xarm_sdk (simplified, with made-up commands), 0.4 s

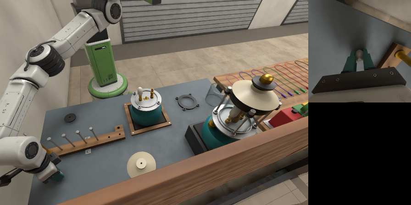R 779 -463 24, 0 0 -100, -97 -26 0, 23. Base. Camera 1107 -257 637, -54 39 -75, 55 83 4
arm.set_servo_cartesian([778.6, -463.0, 24.0, -179.9, -0.1, -75.1])
arm.set_gripper_position(209)
base.move(0.0, 0.0, 0.0)

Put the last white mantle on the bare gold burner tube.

arm.set_servo_cartesian([778.7, -463.1, 23.6, -179.9, -0.1, -75.1])
arm.set_gripper_position(200)
base.move(0.0, -0.1, 0.0)
